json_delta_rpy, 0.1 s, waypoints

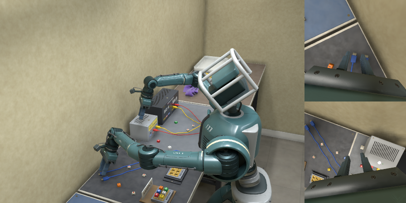R 514 -315 196, 28 10 -95, 33 -94 0, 32. L 638 40 62, 34 24 -91, 59 -81 1, 32. Base. Camera 116 1274 1066, 18 -88 -43, -98 -19 -3

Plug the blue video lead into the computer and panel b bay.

{"right": {"position": {"x": 0.6, "y": 0.3, "z": -0.5}, "rotation": {"roll": 0.1, "pitch": -0.1, "yaw": -0.2}, "grip": 0.28}, "left": {"position": {"x": -6.0, "y": -6.6, "z": -14.7}, "rotation": {"roll": 0.2, "pitch": 0.4, "yaw": -0.5}}, "base": {"forward": -0.1, "left": 0.3, "turn_left": 0.0}}
